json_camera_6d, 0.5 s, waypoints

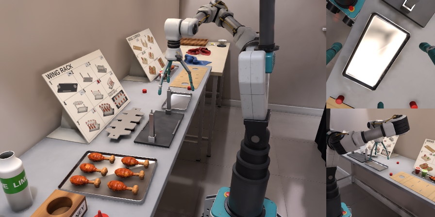R 53 -106 1310, 1 90 45, -97 -10 24, 175, tips 0 -96 200, 83 49 200, -83 48 200. Base. Camera 1399, 0 -90 -43
{"arm": {"position": [0.053, -0.106, 1.310], "rotation": [-0.261, 0.433, -0.863, -0.965, -0.104, 0.240], "gripper": 0.175, "thumb": [0.000, -0.096, 0.200], "index": [0.083, 0.049, 0.200], "middle": [-0.083, 0.048, 0.200]}, "base": [0.000, 0.000, 0.000]}

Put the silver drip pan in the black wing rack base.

{"arm": {"position": [0.054, -0.051, 1.340], "rotation": [-0.262, 0.415, -0.872, -0.965, -0.108, 0.238], "gripper": 0.175, "thumb": [0.000, -0.095, 0.200], "index": [0.082, 0.048, 0.200], "middle": [-0.082, 0.047, 0.200]}, "base": [0.000, 0.000, 0.000]}
